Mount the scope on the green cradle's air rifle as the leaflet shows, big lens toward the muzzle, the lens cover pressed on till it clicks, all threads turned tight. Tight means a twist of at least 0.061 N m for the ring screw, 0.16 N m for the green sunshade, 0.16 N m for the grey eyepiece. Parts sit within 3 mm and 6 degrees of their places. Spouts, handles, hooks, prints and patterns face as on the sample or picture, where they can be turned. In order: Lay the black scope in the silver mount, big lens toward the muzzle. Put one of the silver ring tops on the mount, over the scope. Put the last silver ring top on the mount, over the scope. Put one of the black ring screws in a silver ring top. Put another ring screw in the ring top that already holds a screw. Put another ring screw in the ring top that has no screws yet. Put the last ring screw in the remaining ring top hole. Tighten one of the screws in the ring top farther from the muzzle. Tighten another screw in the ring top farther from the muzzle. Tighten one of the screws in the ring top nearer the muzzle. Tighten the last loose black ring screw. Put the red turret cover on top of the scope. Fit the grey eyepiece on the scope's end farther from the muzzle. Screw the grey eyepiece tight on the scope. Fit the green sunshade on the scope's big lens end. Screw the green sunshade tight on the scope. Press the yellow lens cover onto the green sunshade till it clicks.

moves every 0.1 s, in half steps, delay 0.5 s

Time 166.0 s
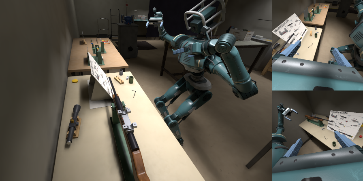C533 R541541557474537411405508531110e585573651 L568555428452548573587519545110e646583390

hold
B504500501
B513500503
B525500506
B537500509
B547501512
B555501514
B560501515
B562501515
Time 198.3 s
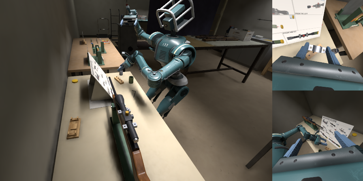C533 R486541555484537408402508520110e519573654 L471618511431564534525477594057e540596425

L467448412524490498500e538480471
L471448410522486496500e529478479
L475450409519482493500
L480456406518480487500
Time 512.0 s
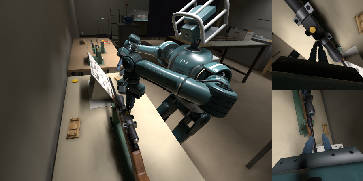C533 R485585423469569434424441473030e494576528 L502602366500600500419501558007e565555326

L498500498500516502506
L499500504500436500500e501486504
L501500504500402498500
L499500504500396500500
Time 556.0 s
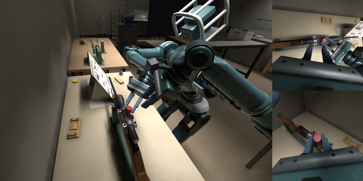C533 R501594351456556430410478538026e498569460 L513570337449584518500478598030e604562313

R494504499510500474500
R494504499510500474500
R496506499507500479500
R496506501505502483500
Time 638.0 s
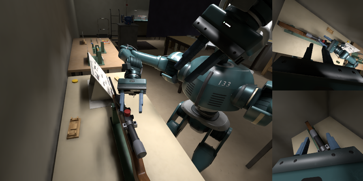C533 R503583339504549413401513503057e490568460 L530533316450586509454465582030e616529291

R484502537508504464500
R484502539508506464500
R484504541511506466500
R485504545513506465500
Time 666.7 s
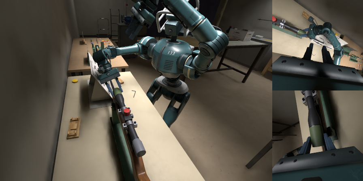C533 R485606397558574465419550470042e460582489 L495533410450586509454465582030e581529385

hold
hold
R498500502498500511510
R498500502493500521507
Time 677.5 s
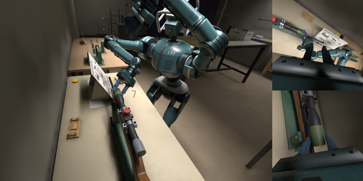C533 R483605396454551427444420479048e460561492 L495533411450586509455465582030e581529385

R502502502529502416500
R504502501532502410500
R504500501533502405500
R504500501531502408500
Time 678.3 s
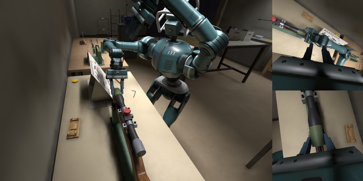C533 R484606397525585454407508465042e457570495 L495533411449586509455465582030e581529385

R502498502510500474500
R500498502504500487500
hold
R500500500500500500500
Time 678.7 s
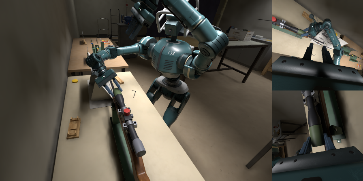C533 R485606397570564470429565474042e462580486 L495533410450586509454465582030e581529385

hold
R500500500500500502510
R500500500498500511507
R498500500491500522500
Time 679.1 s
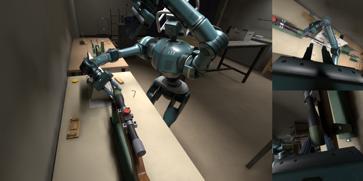C533 R486606397578556473438575478042e464583484 L495533411450586509455465582030e581529385

R498500500486500539500
R498502500481500556500
R498502498475500571500
R496502499471500584500
R494502499469500592500
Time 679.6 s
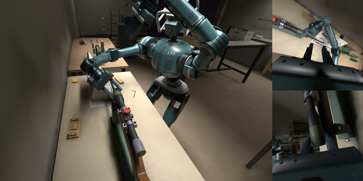C533 R485606397573562471432569475049e462581486 L495533411450586509455465582030e581529385

R494500499467500595500
R496498499467500593500
R496498499470500588500
R497496496472500578500
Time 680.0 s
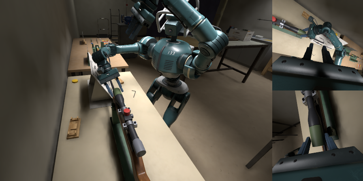C533 R485606397534584457408520467049e457572494 L495533411450586509455465582030e581529385

R497494496476500565500
R498496498483500545500
R498496498490500526460
R498500500499500504460
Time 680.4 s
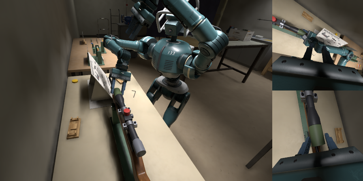C533 R484606397477573436420449470049e458560496 L495533411450586509455465582030e581529385

R500500500505500483460
R500502500514500461490
R500502500521500444490
R502504502527502429490
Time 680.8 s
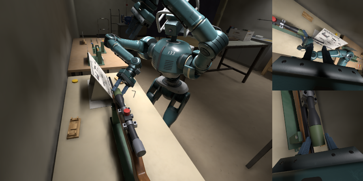C533 R483605396455551427443420479044e460559492 L495533411450586509455465582030e581529385

R502502502529502416500
R504502501532502410500
R504500501533502405500
R504500501531502408500
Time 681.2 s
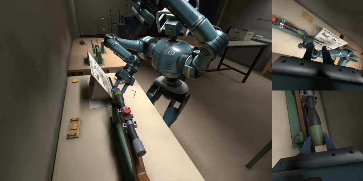C533 R484606396470568433425440472042e459560495 L495533411449586509455465582030e581529385

R504498501530502412500
R504498501526502425500
R502498502522502438500
R502498502515500455500
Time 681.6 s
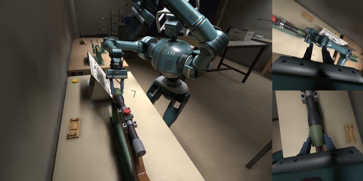C533 R484606397525585454407509466042e457568495 L495533411449586509455465582030e581529385

R500498500508500474510
R500498500502500498507
R500500500495500517500
R500502500486500539500
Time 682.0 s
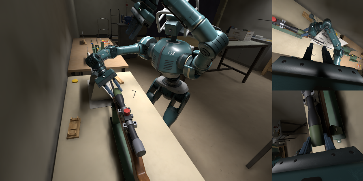C533 R485606397570565470429565474042e461579487 L495533410450586509454465582030e581529385

R498504498481502556500
R496502499475502571500
R494502499471500584500
R494500499469500592500
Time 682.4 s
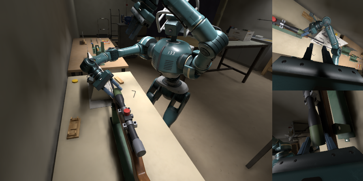C533 R485605397574561471433570475049e462580485 L495533411450586509455465582030e581529385

R496498499467500597500
R496498499467500595500
R496498499470498588500e513464490
R495498497472498576500
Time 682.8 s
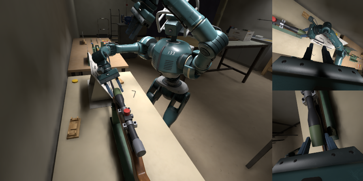C533 R485606397534584457408521467049e457570494 L495533411450586509455465582030e581529385

R497496496476500563500
R500494498483500545500
R500496498490500528460
R498498498499502504460
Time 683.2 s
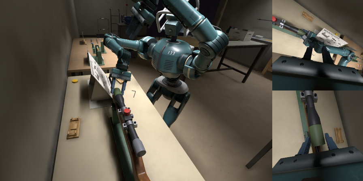C533 R484606397477573436420448470049e459558496 L496533411450586509455465582030e581529385

R500502500505500483460
R498502500514500461490
R500502502519502444490e488496526
R500504502525502429490
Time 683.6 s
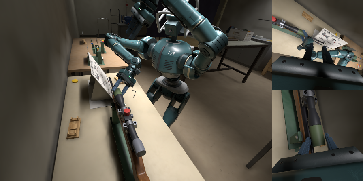C533 R483605396455551427444420479045e461558492 L495533411450586509455465582030e581529385

R502504502529500416500
R504502501531502408500
R504502501533502403500
R504500501533502405500
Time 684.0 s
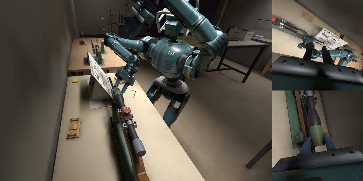C533 R484606396470568433425440472042e459558495 L496533411449586509455465582030e581529385

R504498501530502412500
R504498501526502425500
R502498502522500438500
R502498502515500455500
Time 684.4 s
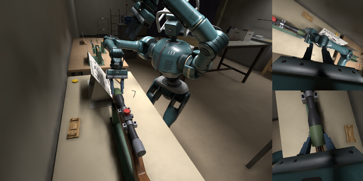C533 R485606396525585453407508465042e457567496 L495533411449586509455465582030e581529385

R502500502510500472500
hold
R500500502502500498500
hold
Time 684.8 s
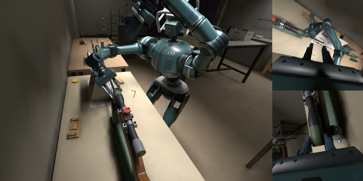C533 R485606397570565470429565474042e461578487 L495533410450586509454465582030e581529385

hold
R500500502498500511510
R500500500493500521507
R498500498486500539500
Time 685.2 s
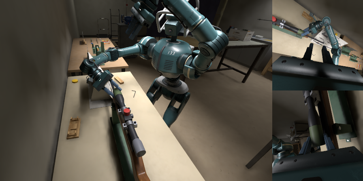C533 R485606397578556472438575477042e463581484 L495533410450586509455465582030e581529385

R496502499481500556500
R496502501476500573500
R496502499472500586500
R496502499469500592500
R496500499465500595500
